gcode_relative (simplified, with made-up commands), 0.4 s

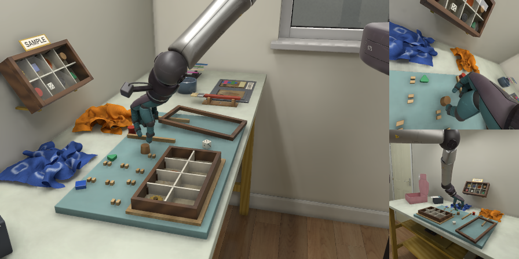R 612 -271 891, 0 0 -100, 51 -86 0, 18, tips 15 24 124, 15 71 126, 7 43 74, -10 40 66, -22 39 60. Base. Camera 603 631 1309, -13 -90 -41, -99 14 -1

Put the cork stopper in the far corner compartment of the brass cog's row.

G91 G1 X0.6 Y-0.9 Z-29.2 A0.2 B0.0 C2.6 S18.8
M100 (thumb) -0.1 -1.6 0.0
